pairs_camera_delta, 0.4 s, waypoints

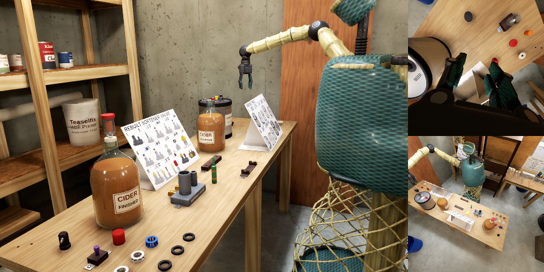R 288 -346 2127, 3 96 27, 99 -7 12, 50. Base. Camera 564, -4 -96 -27

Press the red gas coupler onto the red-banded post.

position x=+102 y=+51 z=-4 rotation rx=-0.6 ry=-11.9 rz=-3.6 | base forward=+0 left=+0 turn_left=+0.0
